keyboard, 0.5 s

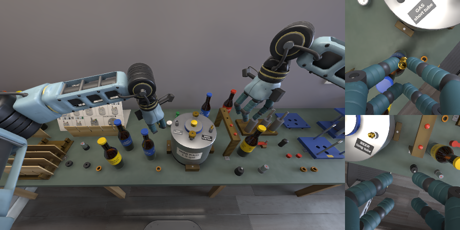R 259 297 302, 0 100 0, 96 0 27, 22, tips 19 -19 131, 19 19 131, -19 19 131, -19 -19 131. L -67 374 310, 5 98 17, 55 12 -82, 6, tips 19 11 131, 19 -11 132, -19 -6 131, -19 7 131. Base. Head 0 45. Camera 1368, 0 71 70, 100 0 0

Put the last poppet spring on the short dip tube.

R> d1 L> d55 f24 w53 e6 x6
